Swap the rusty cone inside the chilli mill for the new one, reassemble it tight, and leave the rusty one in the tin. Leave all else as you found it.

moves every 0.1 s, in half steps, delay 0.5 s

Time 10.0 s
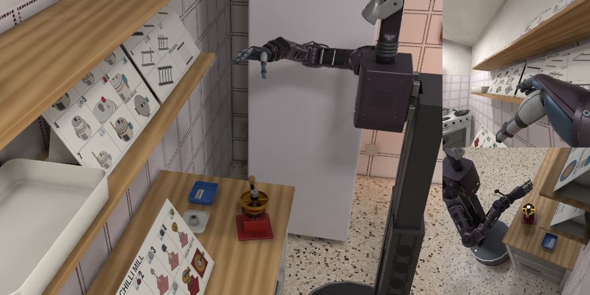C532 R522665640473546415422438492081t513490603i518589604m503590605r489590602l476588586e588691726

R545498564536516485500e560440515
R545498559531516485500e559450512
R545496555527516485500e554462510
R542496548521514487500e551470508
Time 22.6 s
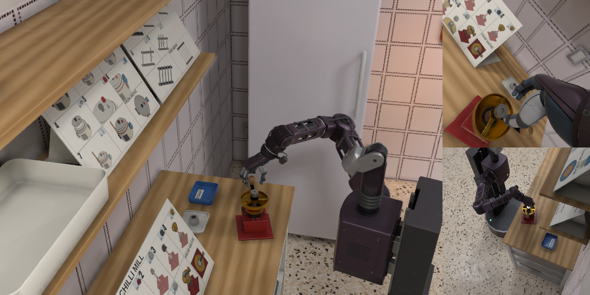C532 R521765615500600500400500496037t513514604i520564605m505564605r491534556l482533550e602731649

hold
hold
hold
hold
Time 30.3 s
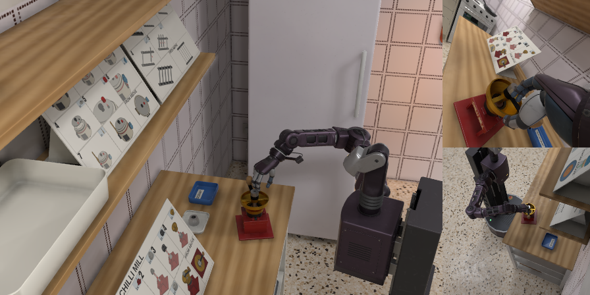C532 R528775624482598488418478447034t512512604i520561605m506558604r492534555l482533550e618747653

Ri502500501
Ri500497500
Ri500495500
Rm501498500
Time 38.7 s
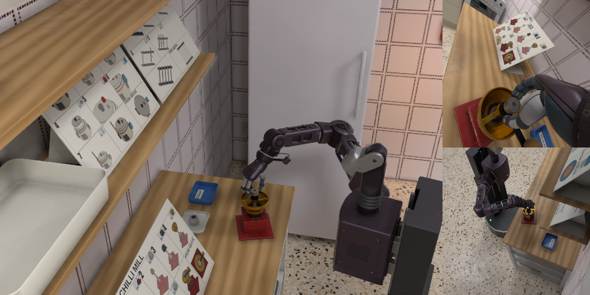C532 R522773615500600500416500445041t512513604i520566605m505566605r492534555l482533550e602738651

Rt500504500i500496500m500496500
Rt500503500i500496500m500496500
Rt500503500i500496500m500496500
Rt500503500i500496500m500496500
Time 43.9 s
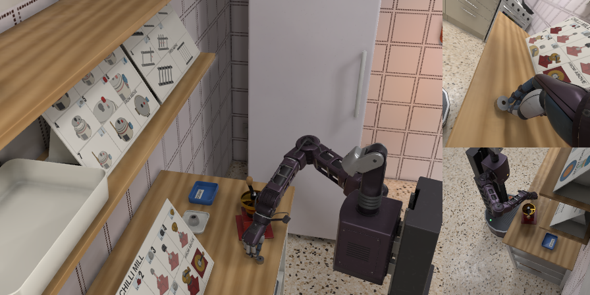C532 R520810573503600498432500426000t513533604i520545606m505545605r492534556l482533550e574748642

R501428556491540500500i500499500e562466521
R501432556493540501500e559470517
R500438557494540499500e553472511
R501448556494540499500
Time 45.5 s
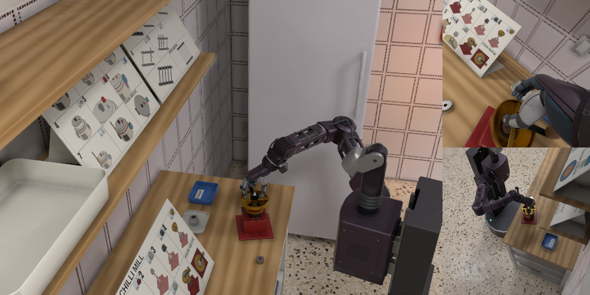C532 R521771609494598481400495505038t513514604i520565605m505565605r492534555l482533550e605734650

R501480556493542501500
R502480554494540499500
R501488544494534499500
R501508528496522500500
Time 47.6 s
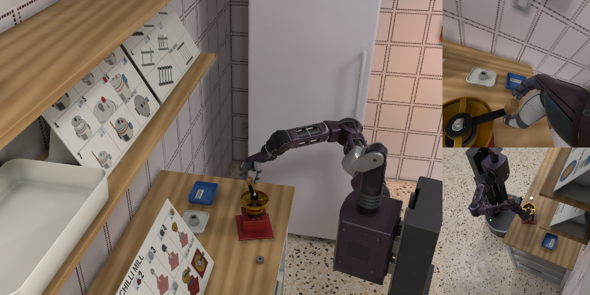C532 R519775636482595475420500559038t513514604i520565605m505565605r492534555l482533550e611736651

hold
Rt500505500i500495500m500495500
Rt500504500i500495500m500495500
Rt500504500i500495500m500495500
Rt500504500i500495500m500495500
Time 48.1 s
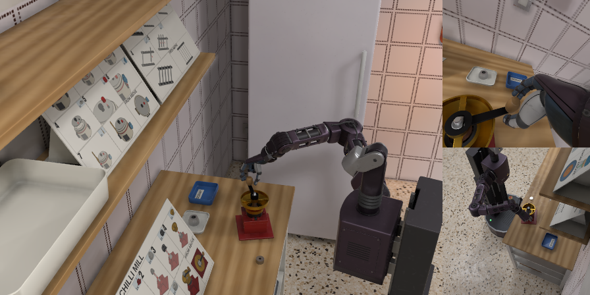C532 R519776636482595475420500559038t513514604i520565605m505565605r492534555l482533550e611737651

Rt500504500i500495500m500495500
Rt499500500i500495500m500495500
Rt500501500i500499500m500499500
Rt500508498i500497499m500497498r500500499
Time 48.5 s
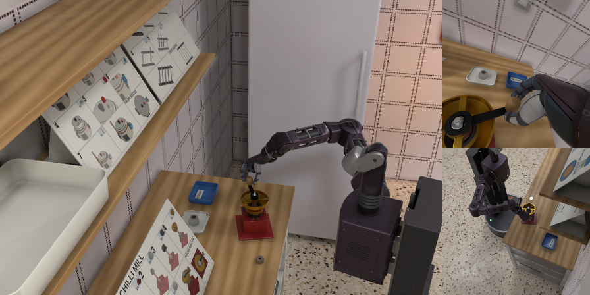C532 R519776636482595475420500559026t513519605i520558605m505558605r492534555l482533550e611737651

Rt501515496i499495498m500495497r500500498l500500498
Rt502519494i499492497m500493496r500500497
Rt502517495m500493497l501500498
Rt502517495i499491497m500492497r500500498l501500498
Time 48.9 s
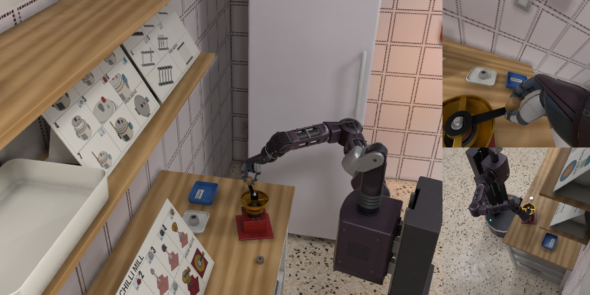C532 R519776636482595475420500559021t513520605i520554606m505553606r492534555l482533550e611737651

R501486498r500500498
R501466498r500500498l500500498
R499448497
R499438497m499493498r500500498l500500498
R495438504
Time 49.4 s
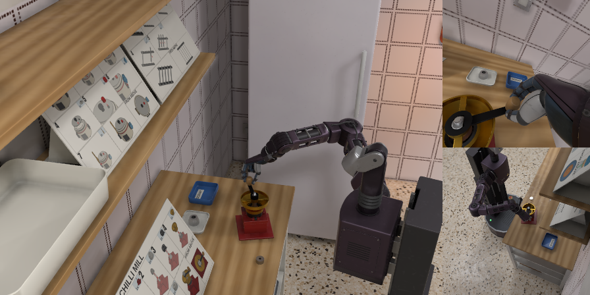C532 R519776636482595475420500559018t513523604i520554605m505553605r492534553l482533548e611737651

R487442516
R472466535502504501500r500501498l500501498
R457510552502506501500
R449548563502508501500e466512499
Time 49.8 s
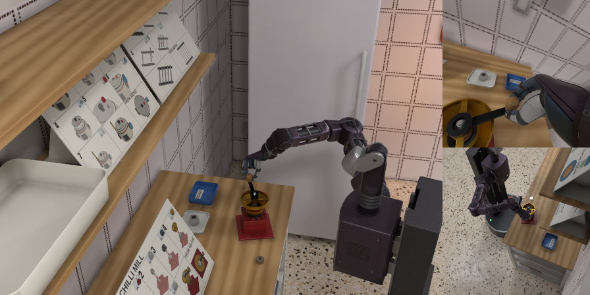C532 R519771636482595475420500559018t513522604i521553605m506552605r492533551l482533546e611735651

R449568563501508503500
R456578555501506503500
R463588546502506501500r500501499l500501500
R470598538
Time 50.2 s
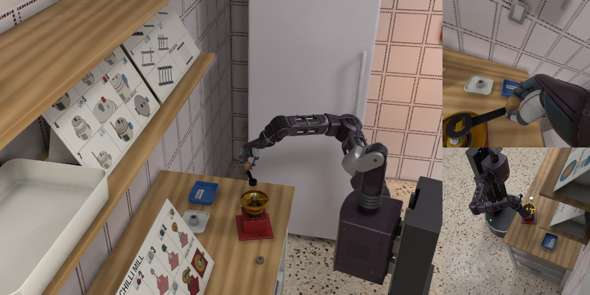C532 R516761640482595475420500560018t513522604i521553605m505552605r492533549l482533544e609732650

R476604530502504501500e474542502
R480604523501504503500e475540500
R482600520r499501500e476540498
R488586514
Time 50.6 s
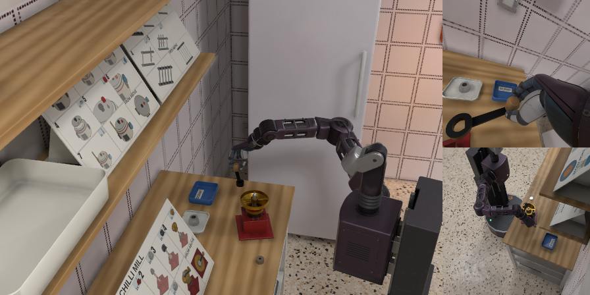C532 R506772652480595476423500564018t513522604i521553605m505552605r492534548l482534543e601736650

R493566508502502501500
R499540502
hold
R502502497
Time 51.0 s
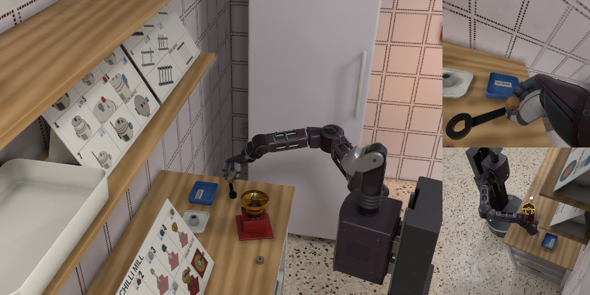C532 R501792659479595477425499566018t513522604i521553605m505552605r492535547l482535543e595743650

hold
hold
R501500498497500501500
R502504501493500501500
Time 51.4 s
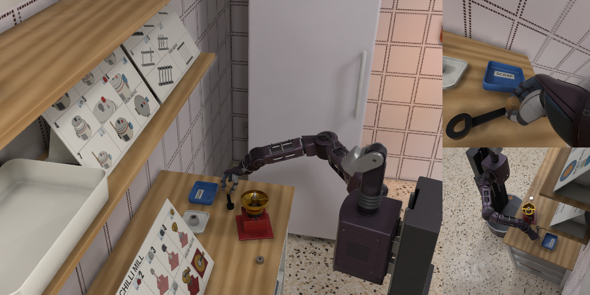C532 R499806662478595478425498567018t513522604i521553605m505552605r491536547l482535543e592749650

R502506501490500501500
R501506498
R501506498
R499508497
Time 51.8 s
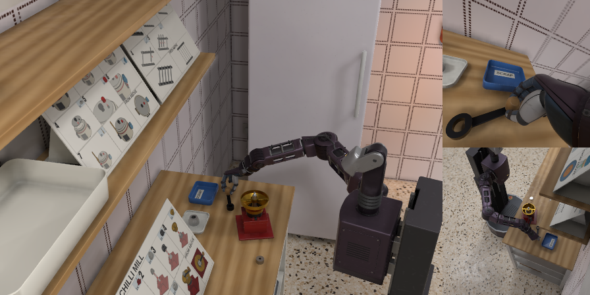C532 R499807661478595478425498567018t513522604i521553605m505552605r491536547l482535543e592750650

R500508496
R500510496
R502508497
R501504498
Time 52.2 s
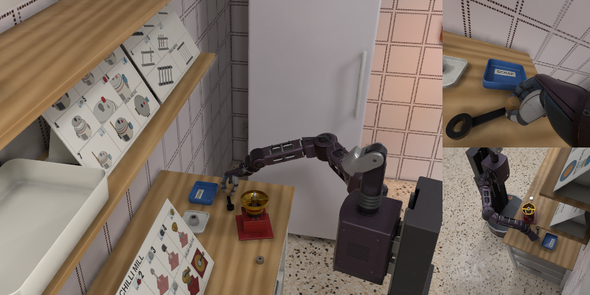C532 R499808662478594474425501567018t513522604i521553605m505552605r491536547l482535543e592751650

R501500498
hold
hold
Rt502513496i498494498m500496498
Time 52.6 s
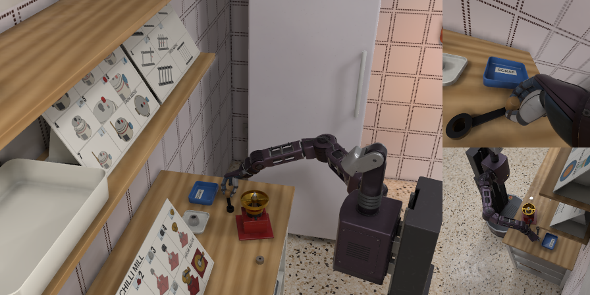C532 R499810662478594474425501567018t513522604i521553605m505552605r491536547l482535543e591752650

Rt500504499i499498499m500499499
Rt500499500i500501500m500501500
Rt500497500i501503500m500503500
Rt500495500i501506500m500507500
Rt500489500i500512500m500514500r500499504l500499503
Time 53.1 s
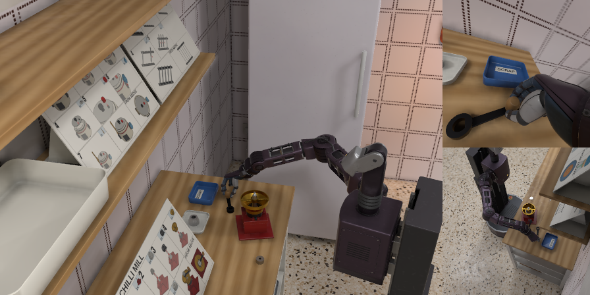C532 R499811662477594474425501567018t513522604i521553605m505552605r491536547l482535543e591753650

Rt500493500i499509500m500511500r500499503
Rt500496500m500506500r500499506l500498505
Rr500499504
Rr500499504l501499503
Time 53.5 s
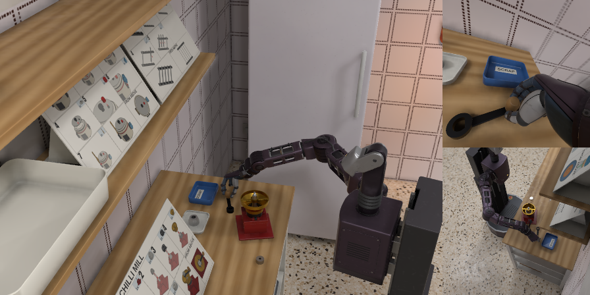C532 R499811662477594474425501567023t513520604i521556605m505555605r491536547l482535543e591753650

Rr500500502
Rr500500502l501500501
hold
hold
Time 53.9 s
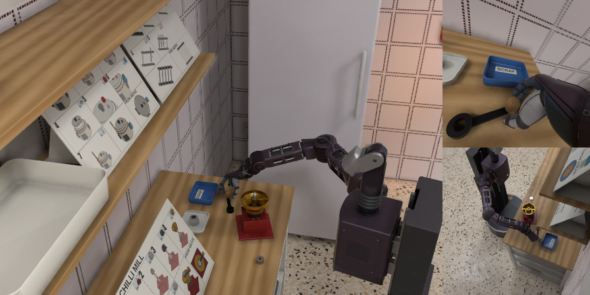C532 R499811662477594474425501567041t513512604i520566605m505566605r491534552l482533547e591753650

R501494498
R501474498
R502452497
R502436497
R502430492e509464500
R507424483500502500500
R516422468500504500500
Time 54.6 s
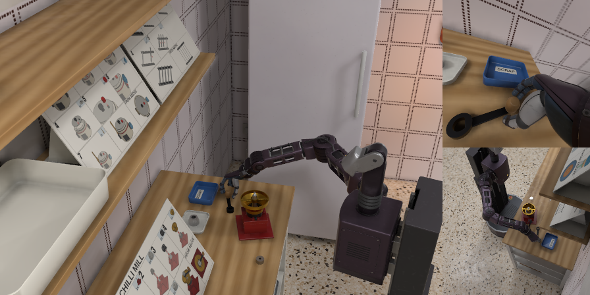C532 R499811662477594474425501567041t513512605i520566605m505566605r491534556l482533550e591752650

R527430447501508498500
R535438428503510499500
R541446418504512497500
R543448410501514498500
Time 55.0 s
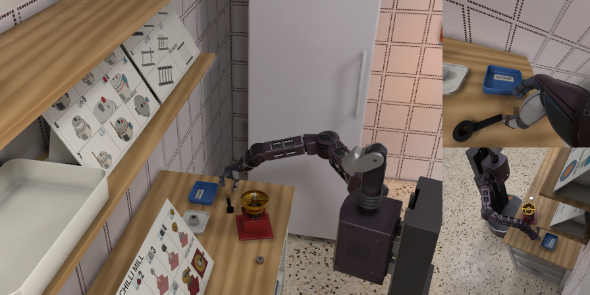C532 R499800662477594474425501567041t513512605i520566605m505566605r491534556l482533550e593748650

R544450408501514498500e518466496
R543450410501514498500
R542450411500512496500
R543450410500512496500e497438480
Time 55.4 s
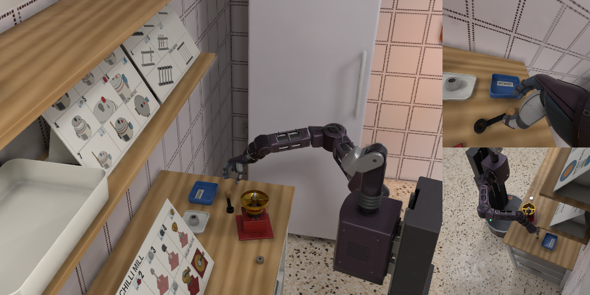C532 R504786653476594476429500570041t513512605i520566605m505566605r491534556l482533550e599741650

R541452410502512497500e495420472
R537460422501512498500e497414464
R527486444499508497500e496434470
R516508468499504497500e496458479
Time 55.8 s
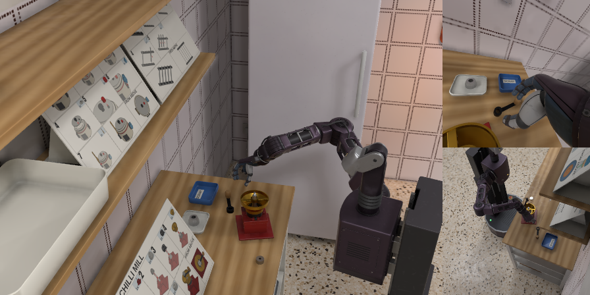C532 R512776636474594479436499577041t513512605i520566605m505566605r491534556l482533550e603734650

R506514485e497482489
hold
hold
hold
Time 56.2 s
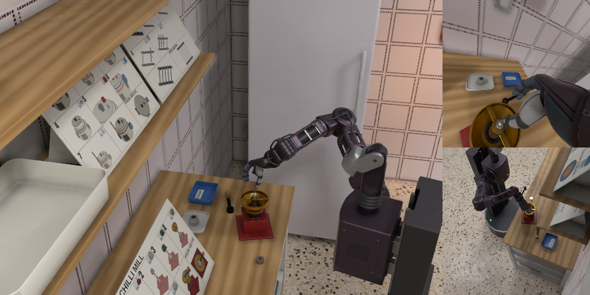C532 R520767619474595482443499582041t513512605i520566605m505566605r491534556l482533550e602721645

R500516496500502500500
R500534496
R500548496
R502552497
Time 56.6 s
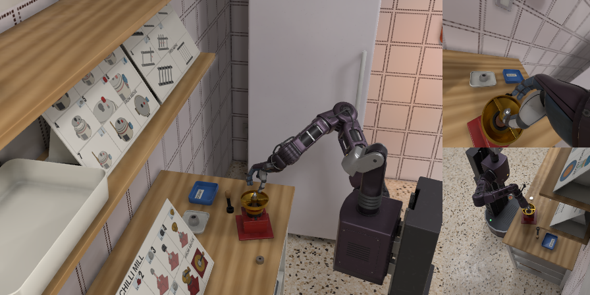C532 R522768615474595483444500583041t513512605i520566605m505566605r491534556l482533550e601715642

R501546498
R501534498
R499520497
hold
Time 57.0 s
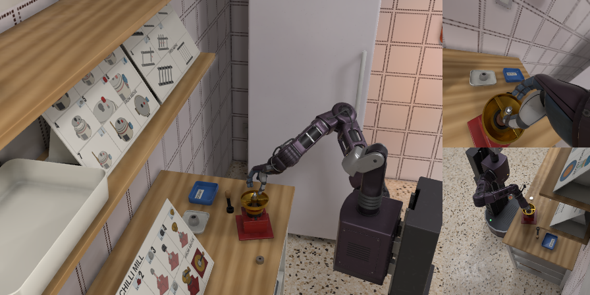C532 R522771615474595483445500583041t513512605i520566605m505566605r491534556l482533550e600716643

hold
hold
Rt500505500i500495500m500495500
hold
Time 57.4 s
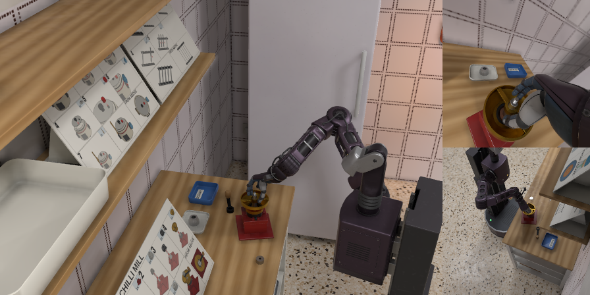C532 R522780615474595483445500583041t513512605i520566605m505566605r491534556l482533550e598721644

Rt500505500
Rt500505500i500496500m500496500
Rt500504500i500496500m500496500
Rt500504500i500496500m500496500
Rt500504500i500496500m500496500
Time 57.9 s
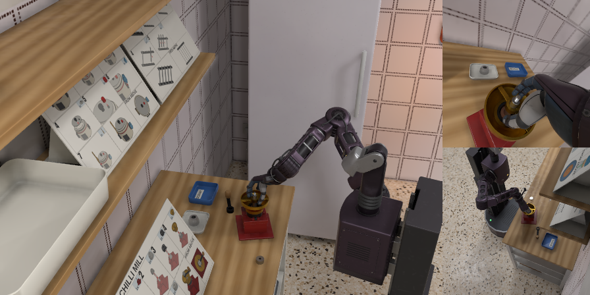C532 R522781615474595483445500583039t513513605i520565605m505565605r491534556l482533550e597721644

Rt499500500i500496500m500496500
Rt500501500i500499500m501500500
Rt500508498i499497499m500498499r500500499
Rt501516496i499495499m500495498r500500497l500500498
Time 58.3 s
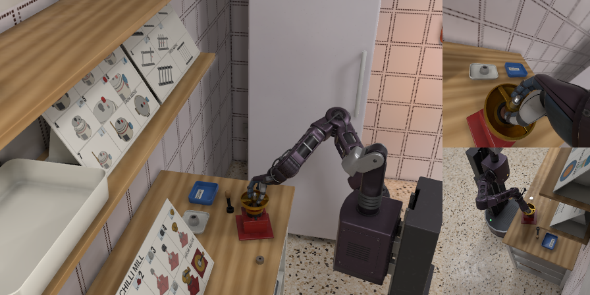C532 R522781615474595483445500583027t513519605i520559605m505559605r491534556l482533550e597721644

Rt502520494i499492498m499492497
Rt502518495l501500498
Rt502518495i499490497m500491497r500500498l501501498
R501486498r500500498
R501466498r500500498l500500498e513480493
R499444497r500500498l500500498e519470490
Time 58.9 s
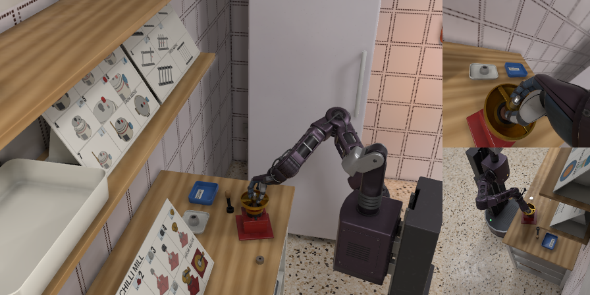C532 R522781615474595483445500583023t513521604i520557605m505557605r491534555l482533549e597721644

R499430497e520468488
R502426497r500500498l500500498e522472489
R501426498e520474488
R501430498e520468484
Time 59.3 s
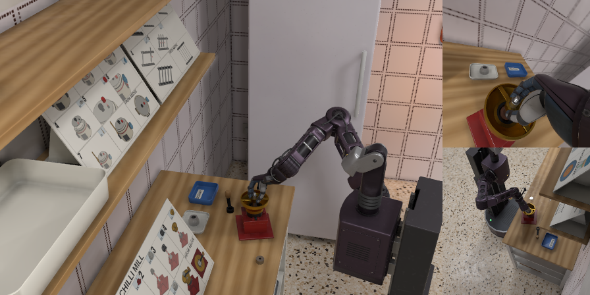C532 R522780615475595483445500583021t513522604i520556605m505556605r492534552l483534546e597721644

R499428497r500501499l500501499e522458478
R500438512500496500500e527472485
R501454535500492500500
R503486565500488500500
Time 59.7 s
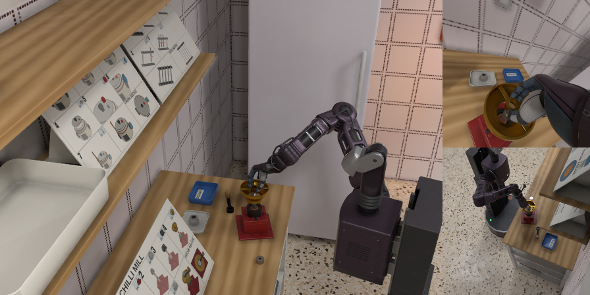C532 R522767615474595483445500583021t513522605i520556605m505556605r492534549l482533544e601715642

R503520586502484501500t503518494r500501499l500501500
R503552593502482501500
R503568589500482500500
R503578577500486500500
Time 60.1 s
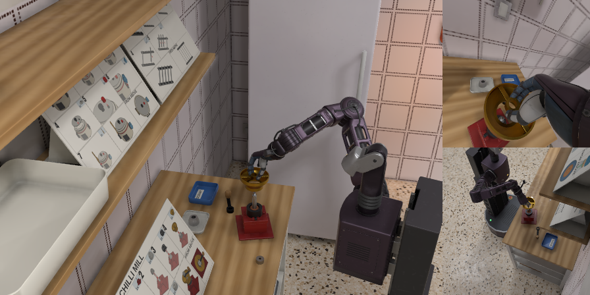C532 R522755617475595482444500583021t513522605i520556605m505556605r492534548l482534543e605709639

R502586567502488501500
R502594554502490501500e513568521
R503602545500490500500e510570519
R502604538500492500500e504558514
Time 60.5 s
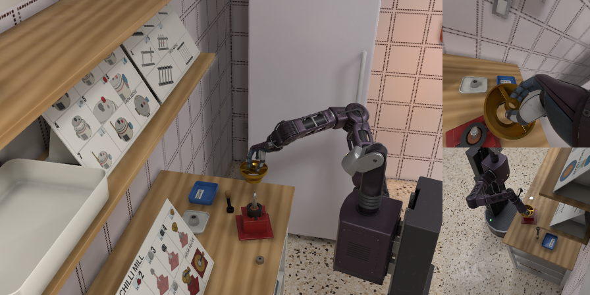C532 R523760634477595480435500576021t513522604i520556605m505556605r492535548l482535543e613718645

R501602535502494501500
R502588526502496501500
R502566513e497536505
R501540503499498502500
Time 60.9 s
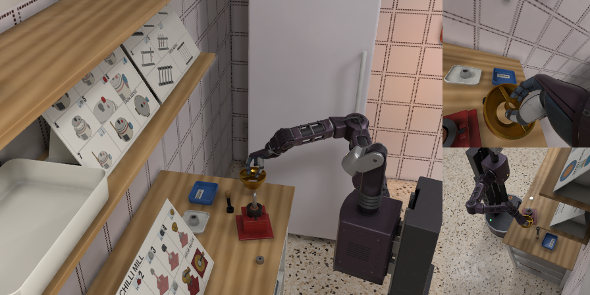C532 R523779647479595478428501570021t513522604i520556605m505556605r492535547l482535543e616731650

R501514498
hold
hold
hold
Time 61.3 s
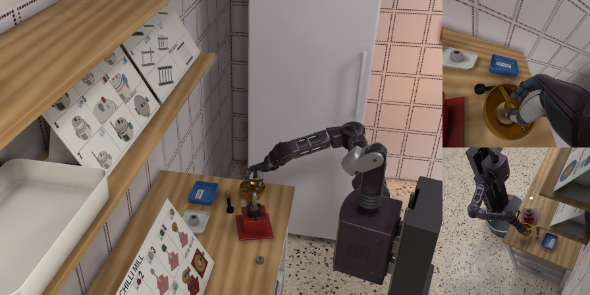C532 R523798654480595477426501567021t513522604i520556605m505556605r492535547l482535543e616741652

hold
hold
R500498496503500499500
R500502496505500498500
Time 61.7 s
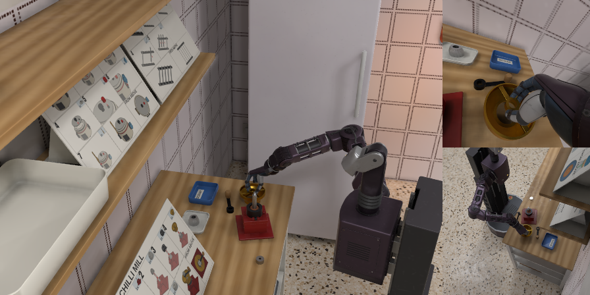C532 R523802654480595476425500566021t513522604i520556605m505556605r492535547l482535543e616744652

R500504496
R500504496
R499504497
R499506497
R501504498
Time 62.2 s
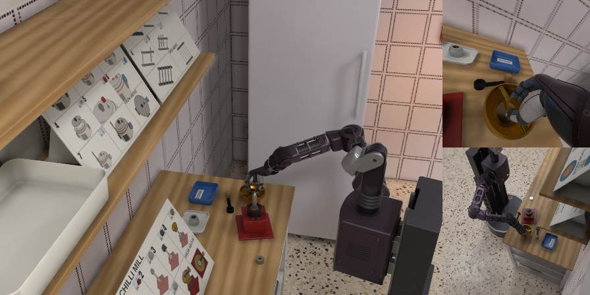C532 R523802654480595477425500566021t513522604i520556605m505556605r492535547l482535543e616744652

hold
hold
hold
R500500496t500509498i499495499m500496499
